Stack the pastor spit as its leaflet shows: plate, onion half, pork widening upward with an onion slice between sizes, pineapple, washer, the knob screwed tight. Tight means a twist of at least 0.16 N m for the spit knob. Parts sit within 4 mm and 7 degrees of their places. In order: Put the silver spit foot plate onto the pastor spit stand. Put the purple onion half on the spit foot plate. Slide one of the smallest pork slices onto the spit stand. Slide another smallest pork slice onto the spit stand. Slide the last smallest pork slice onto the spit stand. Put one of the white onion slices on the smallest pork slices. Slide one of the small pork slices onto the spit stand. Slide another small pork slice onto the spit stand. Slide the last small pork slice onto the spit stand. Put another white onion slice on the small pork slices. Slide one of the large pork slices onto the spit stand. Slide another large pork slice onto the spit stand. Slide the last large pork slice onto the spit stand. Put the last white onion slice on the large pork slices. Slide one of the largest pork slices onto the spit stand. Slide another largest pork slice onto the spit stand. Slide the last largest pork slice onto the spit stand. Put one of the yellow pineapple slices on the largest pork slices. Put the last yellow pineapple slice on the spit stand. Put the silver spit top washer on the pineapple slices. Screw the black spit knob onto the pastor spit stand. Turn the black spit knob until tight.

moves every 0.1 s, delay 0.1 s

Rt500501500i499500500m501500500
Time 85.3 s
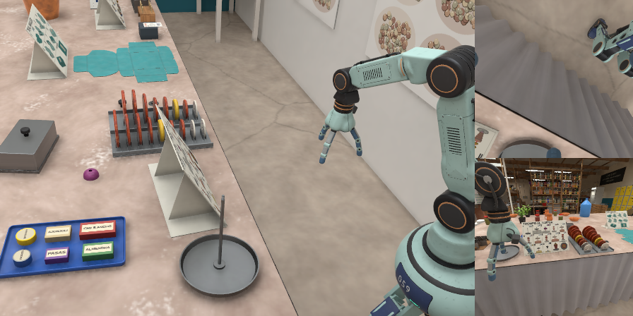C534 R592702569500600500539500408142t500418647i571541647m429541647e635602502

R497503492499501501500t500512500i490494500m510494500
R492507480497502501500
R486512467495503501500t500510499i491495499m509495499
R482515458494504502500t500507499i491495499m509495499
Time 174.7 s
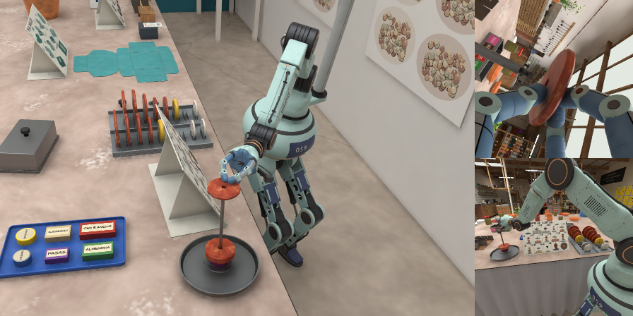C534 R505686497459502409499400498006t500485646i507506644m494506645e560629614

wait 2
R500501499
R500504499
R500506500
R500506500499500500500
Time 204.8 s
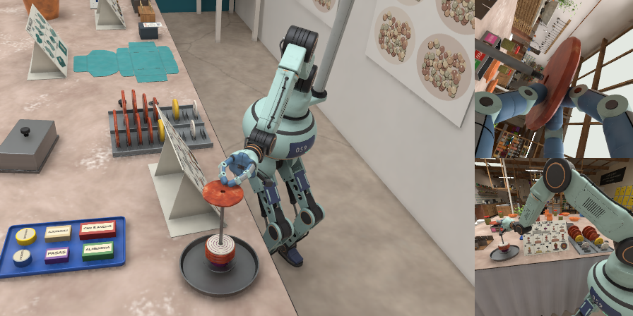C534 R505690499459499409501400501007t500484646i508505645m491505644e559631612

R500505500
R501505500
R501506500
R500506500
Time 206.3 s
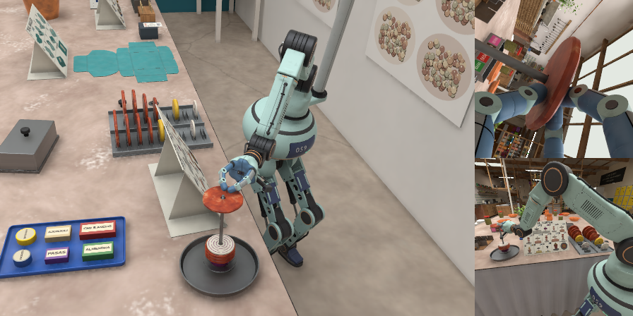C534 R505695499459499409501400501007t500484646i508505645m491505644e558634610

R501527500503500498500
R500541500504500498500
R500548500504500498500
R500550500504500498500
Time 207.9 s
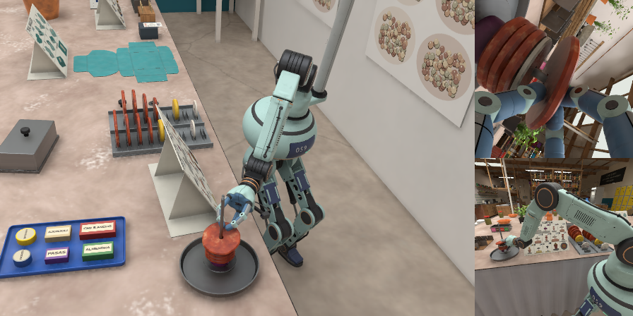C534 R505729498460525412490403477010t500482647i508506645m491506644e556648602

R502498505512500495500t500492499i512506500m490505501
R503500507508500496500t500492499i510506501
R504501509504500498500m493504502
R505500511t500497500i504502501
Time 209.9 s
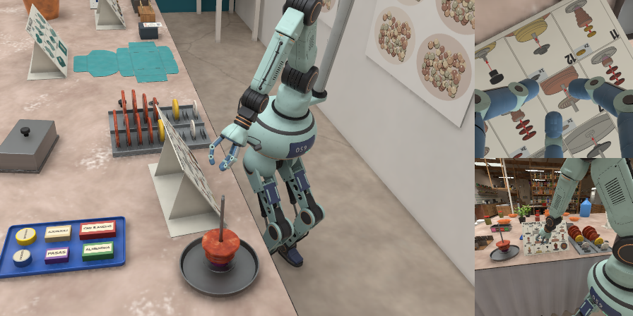C534 R496727579456579458462441429032t500476646i521512647m479512646e562607641

R478497557511511495500
R476498558510511494500
R474498560510512494500
R474499560509512493500
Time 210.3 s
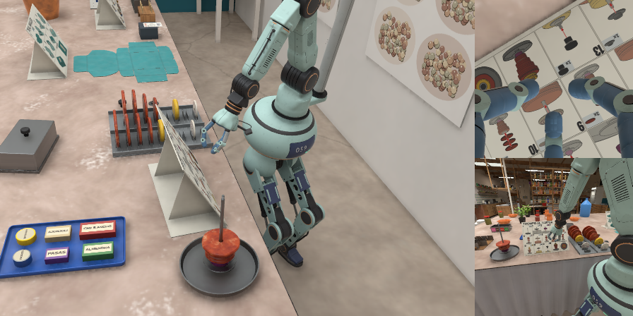C534 R488726604457587477446455429032t500476646i521512647m479512646e560604649

R473499561508513492500
R473499559508513492500
R472500557508513491500
R470500557507514490500
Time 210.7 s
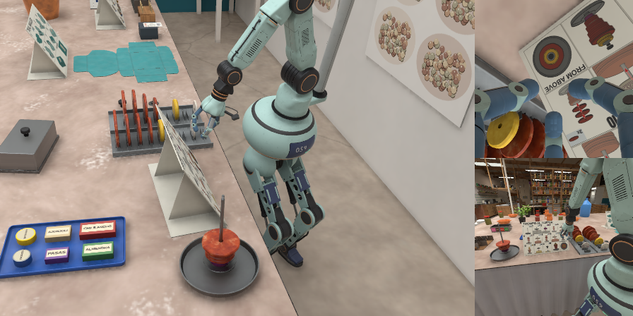C534 R477726630467594493429470436032t500476646i521512647m479512646e554603654

R468501556505514490500
R466501554504513491500
R464501552503513491500
R462501551502512491500
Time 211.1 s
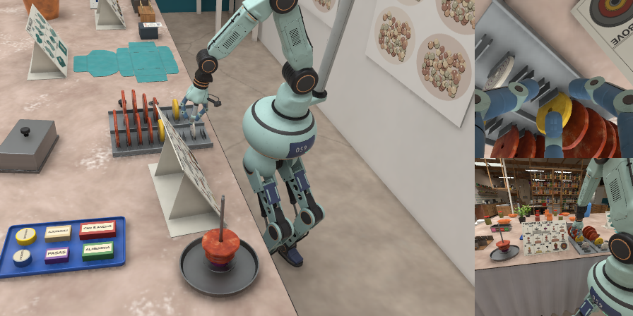C534 R464726654481598503415485450032t500476646i521512647m479512646e540606660

R459501551501511492500
R458501549501509493500
R458501547500508494500
R458501545499507495500
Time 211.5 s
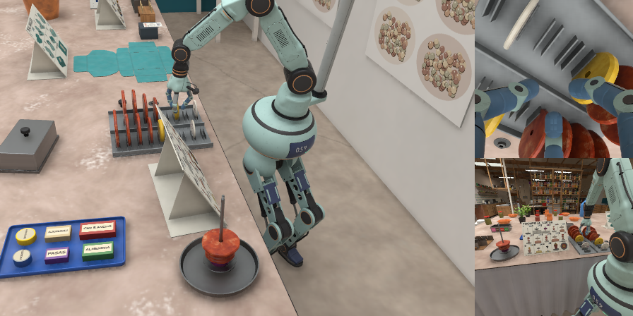C534 R449727674492600505408495462032t500476646i521512647m479512646e526612667

R458502545498506496500
R458503545498505497500
R461504542498504499500
R467505536499503499500
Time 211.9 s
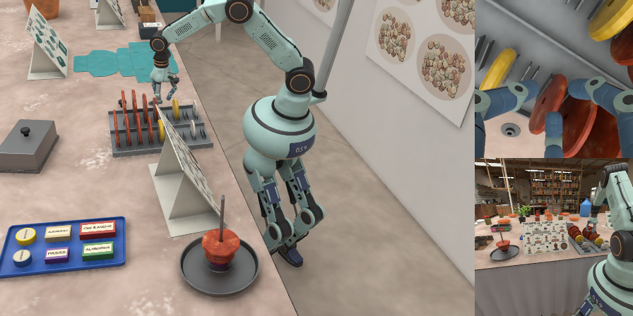C534 R431727694499600502405500470032t500476646i521512647m479512646e509623679

R477505527499502499500
R484505519499502500500
R492503510
hold
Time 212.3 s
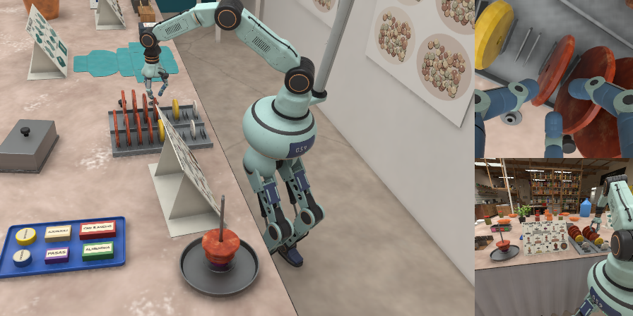C534 R422729705501600499404501473032t500476646i521512647m479512646e500633688

hold
hold
R499512500
R499523499
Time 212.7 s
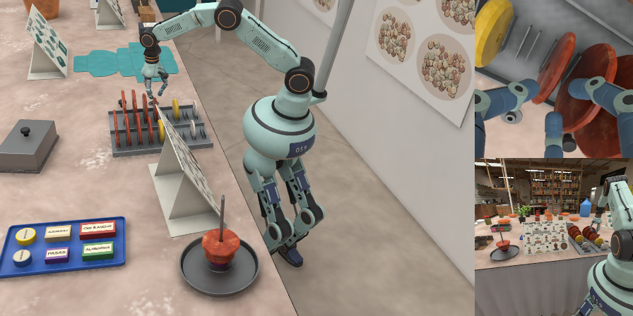C534 R422730705500600500404500473032t500476646i521512647m479512646e500633689

R499525499
R500521499501500501500
R500512500
hold
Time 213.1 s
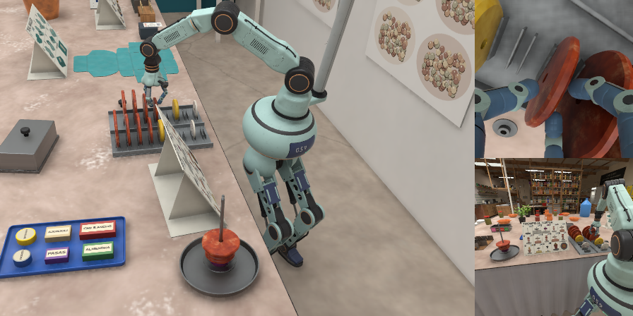C534 R421740705500600501404500473032t500476646i521512647m479512646e497638688

hold
Rt500504500i496497500m504498500
hold
Rt500504500i496497500m504498500
Rt500504500i495498500m504498500
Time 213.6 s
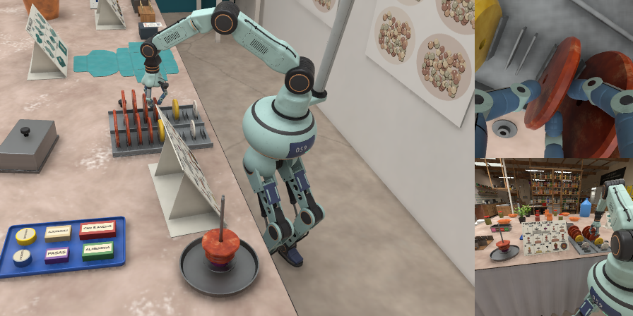C534 R421740705499600501404500473027t500479646i518510647m482510647e497638688

Rt500504500i495498500m504498500
Rt500504500i495498500m504497500
Rt500504500i495497500m504497500
Rt500499500i495497500m505497500
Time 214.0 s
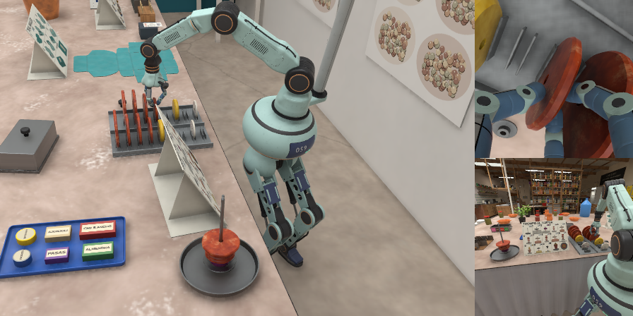C534 R421740705499600501404500473017t500483647i513508647m486508647e497637688

Rt500499500i500499500m505497500
Ri501500499m506497499
Rm506496499
Rm506496499
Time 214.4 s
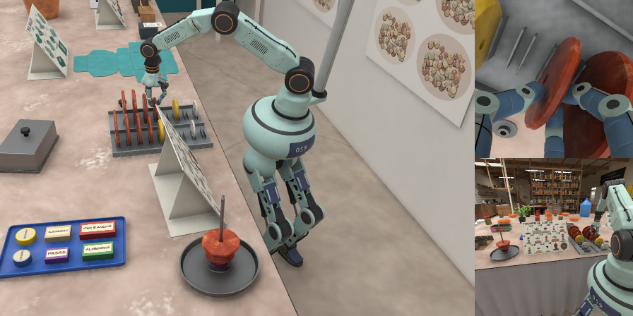C534 R421740705499600501404500473013t500482647i511507647m490506647e497637688

Rt500502499i498499499m502498498
Rt500506497i494496497m505496496
Rt500510496i490494495m508494494
Rt500510496i490494495m510493494
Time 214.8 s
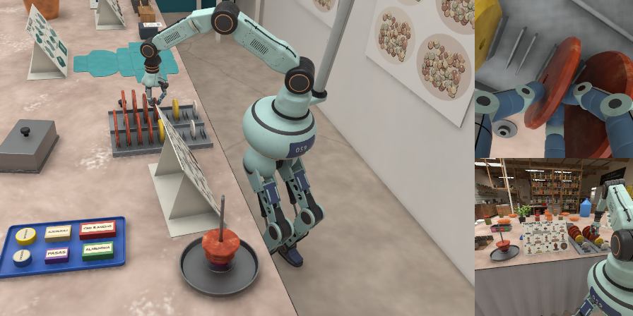C534 R421740705499600501404500473008t500482646i509506645m494505646e497638688

R500498500i493495496
R501488500m508492494
R502476498
R505465493500499500500
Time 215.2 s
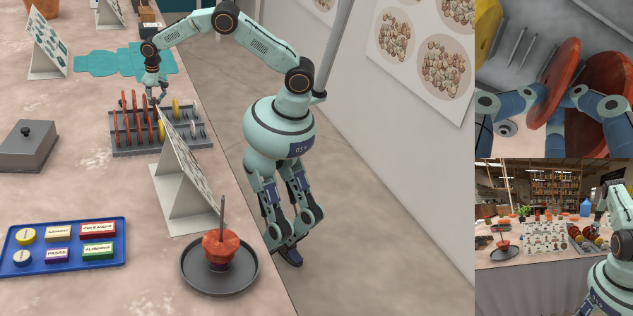C534 R422737705499600501404500473005t500484646i507505645m495505646e499635688

R510458485501498501500
R520461472502497503500
R530469460503495505500
R533472454503494508500
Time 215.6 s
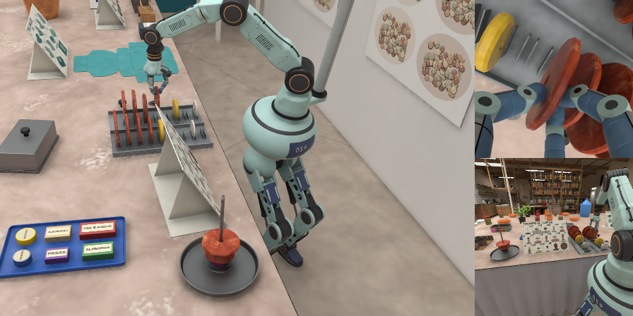C534 R426722698497600502405498470005t500484646i507505645m495504646e507625683

R534472454502494510500
R535473455501494510500
R534474455501494511500
R534475454500493512500i495496497m507492495
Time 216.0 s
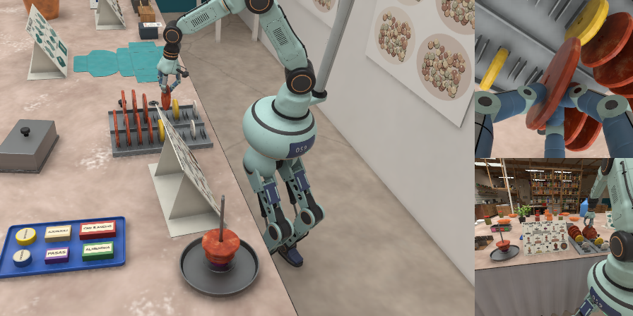C534 R440710678482598505409485461005t500484646i507505645m495504646e529609671

R535477454498492512500
R536479453497491512500
R535482454497490512500
R534484453496489512500
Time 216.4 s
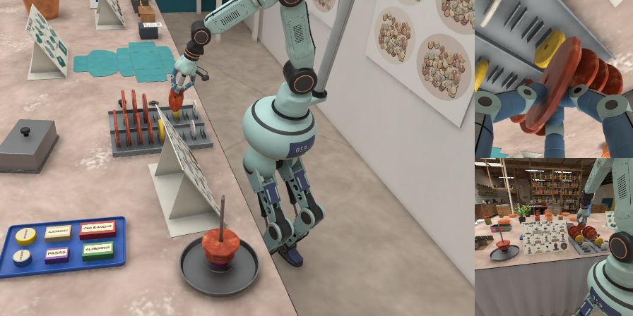C534 R455700656463593501419468451005t500484646i507505645m494504646e554600665

R534485452495489511500
R534486451494488511500t500509496m506491495
R533487450492488511500
R531488450491487511500
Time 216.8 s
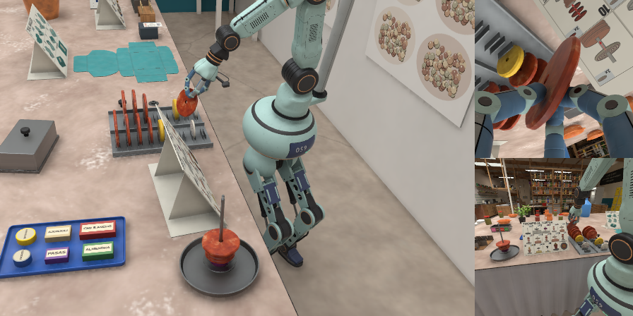C534 R469693635447584488435451442005t500484646i507505645m494504646e574598667

R530489448491487510500
R528490446490487509500
R526490444490487508500
R525490444489488508500
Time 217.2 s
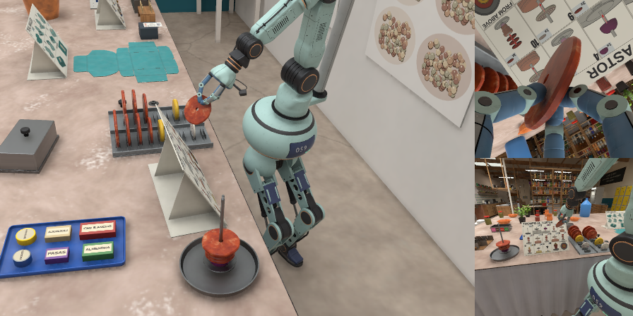C534 R483687609438570464459432439005t500484646i507504645m494504646e584597671

R524490442489488507500
R523492441489489506500
R521493440489489505500
R519494440488490505500
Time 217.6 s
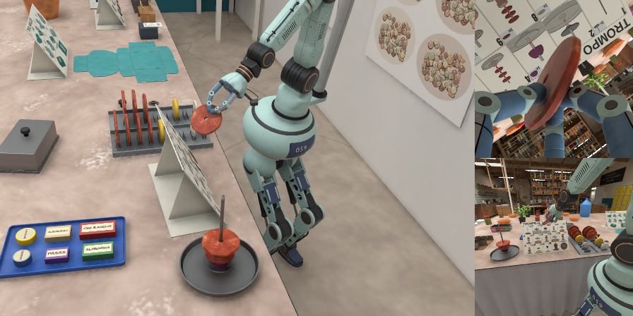C534 R492683584439556444476420445005t500484646i507504645m494504646e581598667

R517496442488491504500
R515498441488491504500
R512499441488491503500i496496497m507491494
R510501441488492503500
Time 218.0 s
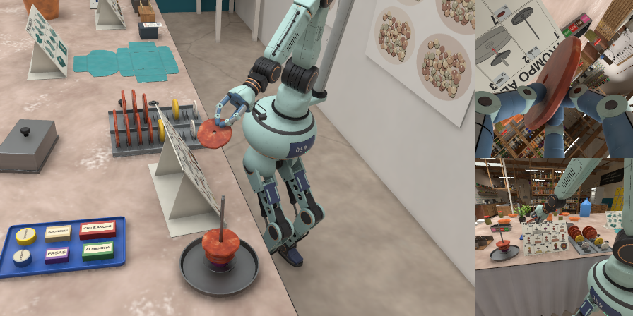C534 R498681561443543430487411456005t500484646i507505645m494504646e576600658

R509503440487493503500
R507505441487494503500
R506507441487494502500
R505509440486494502500
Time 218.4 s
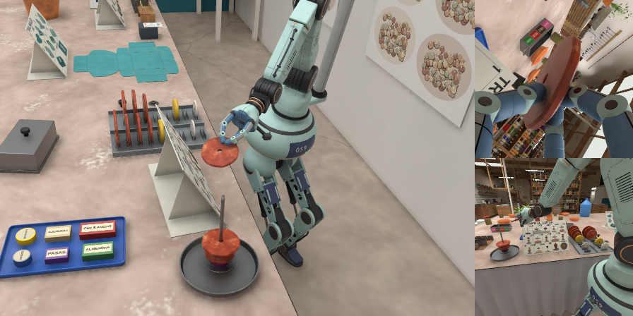C534 R503681535450527418495404471005t500484646i507504645m494504646e569607641

R504510441485494502500
R503510447486495502500i497496498m506491495
R503510454488496502500
R502508466491497501500
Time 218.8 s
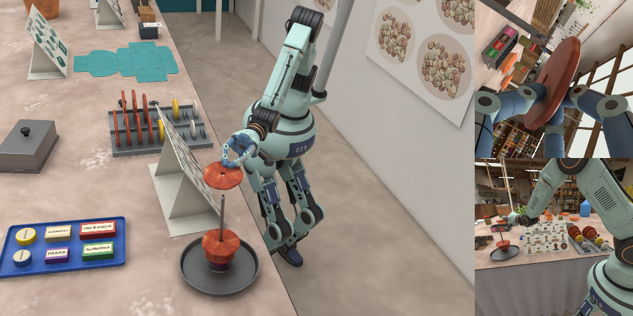C534 R505685507456506410500400493005t500484646i508504645m494504646e562624619

R501507477494498501500
R499504489496499500500
R499502496
hold
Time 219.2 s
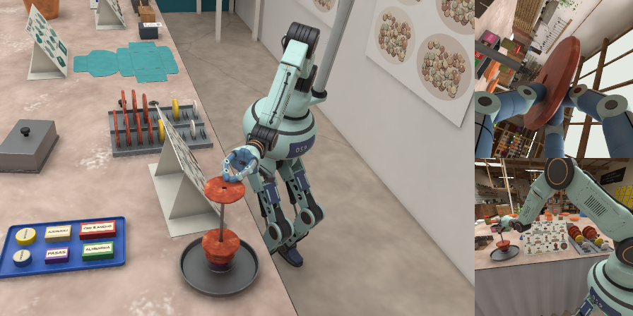C534 R506687498459499409500400501006t500484646i508504645m494504646e560629614

hold
hold
hold
R499501501500500501500
R499503501499500502500
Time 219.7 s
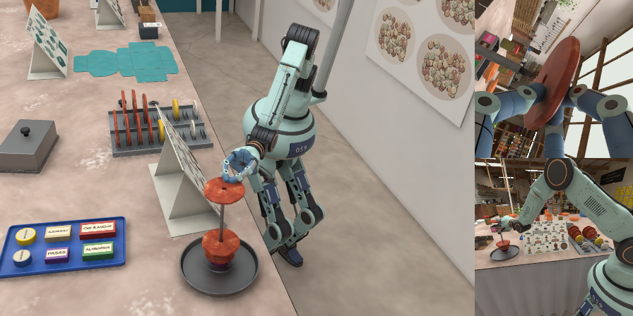C534 R506687498459499409500400501006t500484646i508504645m494504646e560630613

R499505501499500502500
R499506500499500502500
R499506501499500502500
R499505501499500502500
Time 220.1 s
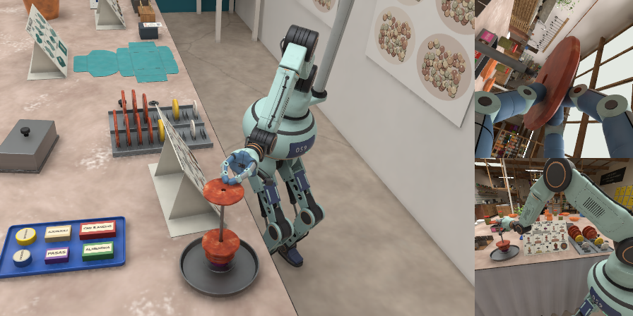C534 R505689499459497409503400502006t500484646i508504645m494504646e559631612

R500505500
R500505500
R500506500
R500506500
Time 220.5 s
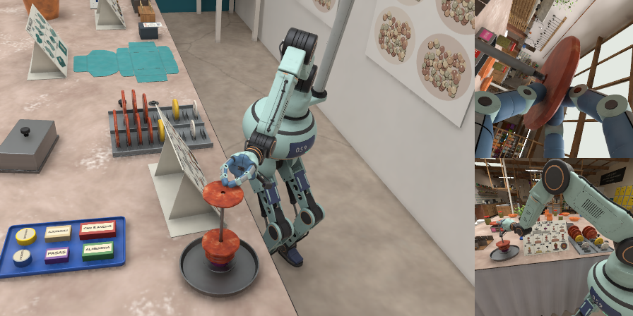C534 R505691499459495409505400503006t500484646i508504645m494504646e559633611

R500506500t499510495i498495498
R500505500
R500505500
R500505500
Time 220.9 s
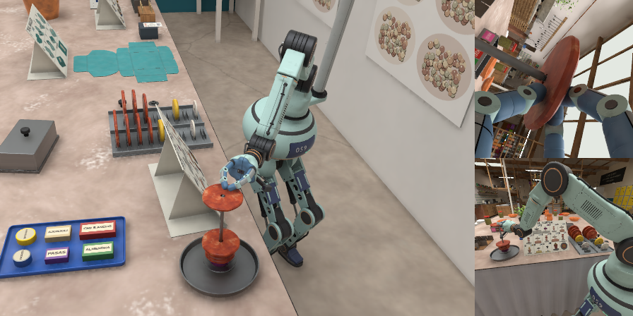C534 R505694499459495409505400503005t500484646i508504645m494504646e558635610

hold
Rt500508497i492496496m509494494
hold
hold
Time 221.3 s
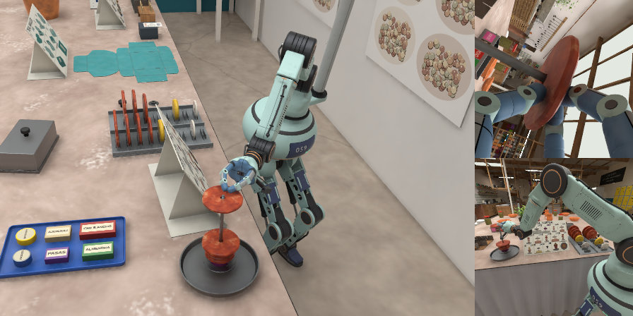C534 R505695499459495409505400503005t500484646i507504645m494504646e558635609

R500511500501500499500
R501524500502500498500
R501535500503500498500
R501542500503500498500
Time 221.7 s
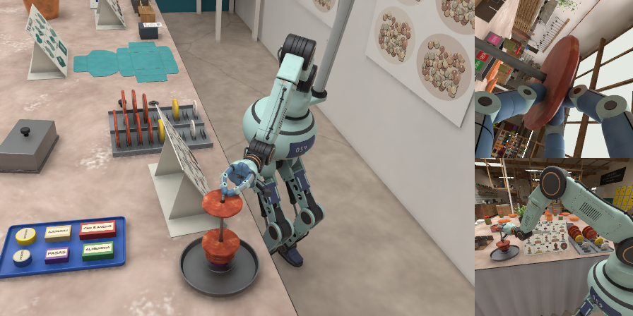C534 R505700499459497409503400502005t500484646i507505645m495504646e558638608

R500544500503500497500
R500539500503500497500
R501530500503500498500
R501521500503500499500
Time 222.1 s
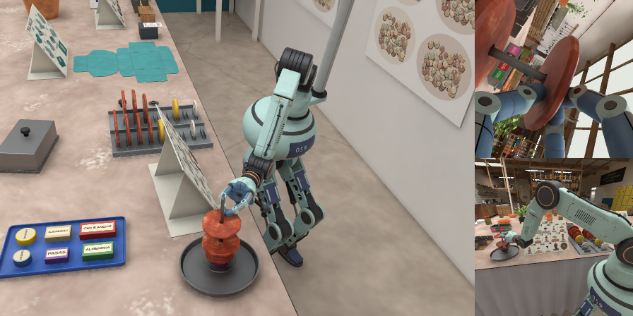C534 R505720498459504409499400496005t500483646i507505645m495504646e556649601

R500510500
hold
hold
hold
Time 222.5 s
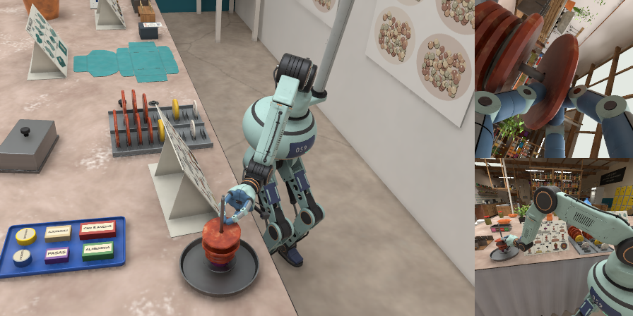C534 R506724498459506409498400494005t500483647i507505645m495504646e555650601

R500501499507500497500t500507497i495497497m507495495
R500501499514500494500t500501498i503501499m498500498
R500500501516500493500t500495499i511506501m488506500
R500501502517500493500t500493500i514507502m484508501
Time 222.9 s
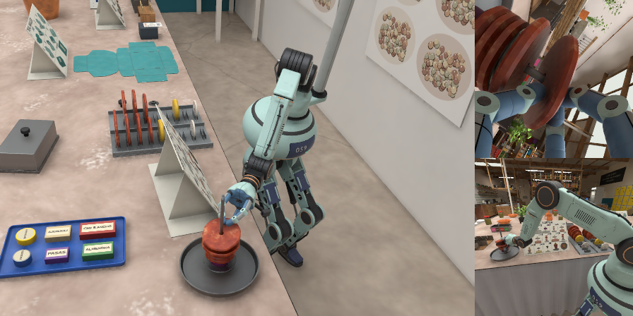C534 R506725498460520411492402481008t500482646i508506644m494505645e556647603

R502501505515500494500t500493501m485507502
R503500507512500495500t500495501m492504501
R504500509508500497500
R505502511
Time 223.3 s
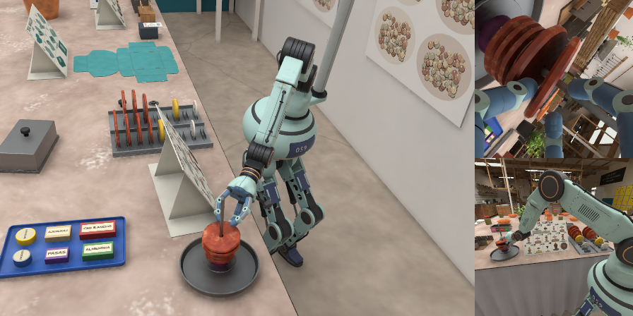C534 R507726501462542417484409462035t500473647i521512647m478512647e558638607

R507501514
R508501517t500501499m501500500
R509500520t500502500
R509500525501501499500t500502500
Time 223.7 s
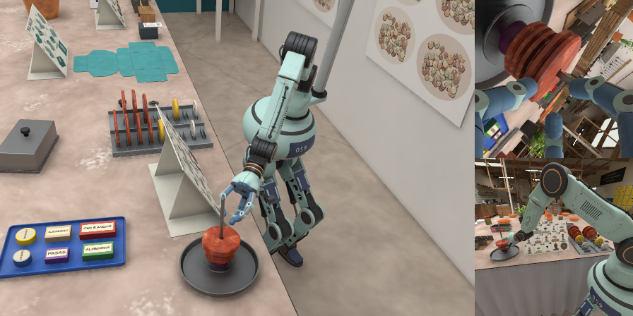C534 R510727508462542417484409461034t500474647i521512647m479512647e559635609

R504498532504502499500
R498498540509503498500
R492498548512504498500
R488498554513505497500
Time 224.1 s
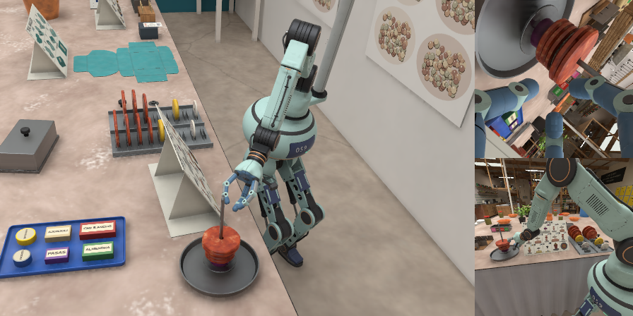C534 R510726526460552424480415452033t500475647i521512647m479512646e562624618

R484497556513507496500
R481497556514508496500
R480496554514508496500
R479494555513509496500
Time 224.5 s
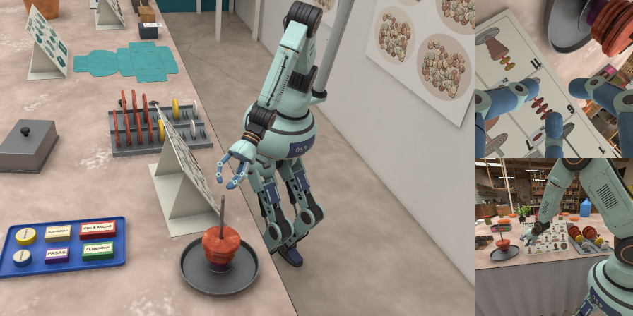C534 R504725548457566438471425441033t500475647i521512647m479512646e562616628

R478494555513509496500
R478494556513508495500
R478493557513508494500
R478493557513509494500
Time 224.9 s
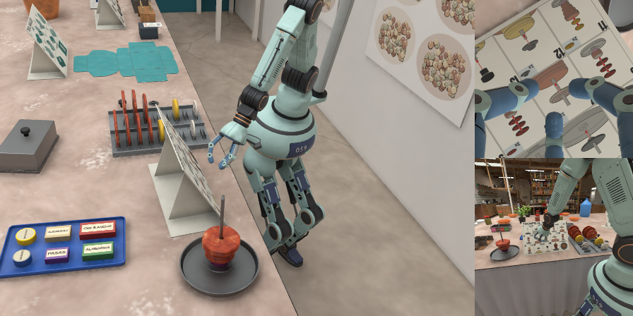C534 R496723573456579456458439433033t500476647i521512647m479512646e563608639

R478493558513509493500
R477493557512508493500
R478494555512508493500
R479494555512508492500
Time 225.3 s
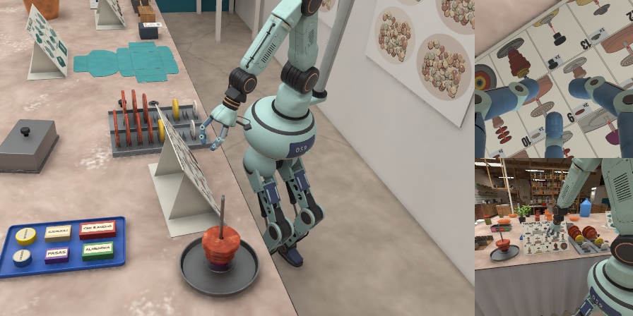C534 R488720598461589476444456430033t500476647i521512647m479512646e562604649

R478494555511509491500
R477494553511510491500
R476494553511510491500
R474494552509510490500
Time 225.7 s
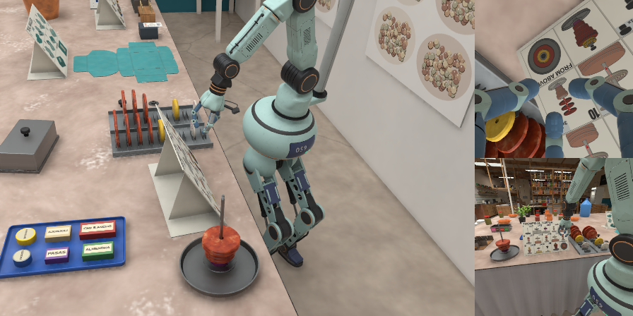C534 R479718625473596496429478433033t500476647i521512647m479512646e557603655

R470496551508510490500
R466498548507511490500
R461501543505511490500
R455504539503511491500
